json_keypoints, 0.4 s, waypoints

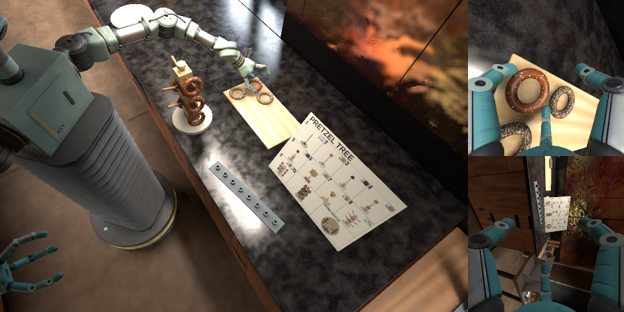R 297 -393 1166, 63 71 -30, 56 -16 81, 112, tips 0 -64 147, 56 32 147, -56 31 147. L 649 602 953, 61 22 -77, 72 26 64, 103, tips 0 60 146, 52 -30 146, -52 -30 146. Base. Camera 790 -370 1888, -13 48 -87, 96 27 1
{"right": {"points": [221.2, -478.7, 1202.8, 259.9, -383.1, 1112.8, 334.5, -403.6, 1219.8], "thumb": [0.0, -64.1, 147.2], "index": [55.6, 31.7, 146.8], "middle": [-55.7, 31.4, 147.2]}, "left": {"points": [575.9, 576.1, 1045.0, 693.1, 617.9, 992.8, 604.2, 586.0, 913.4], "thumb": [0.0, 59.9, 146.4], "index": [51.8, -29.6, 146.2], "middle": [-51.6, -29.6, 146.3]}, "base": [0.0, 0.0, 0.000]}

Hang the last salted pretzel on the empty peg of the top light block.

{"right": {"points": [221.5, -478.6, 1202.9, 260.2, -382.9, 1112.8, 334.6, -403.4, 1219.7], "thumb": [0.0, -63.8, 147.2], "index": [56.5, 31.3, 146.7], "middle": [-56.3, 31.5, 147.1]}, "left": {"points": [575.8, 576.2, 1039.0, 692.1, 617.9, 986.1, 604.9, 586.6, 908.2], "thumb": [0.0, 60.3, 146.3], "index": [48.3, -27.8, 146.2], "middle": [-47.0, -27.3, 146.2]}}
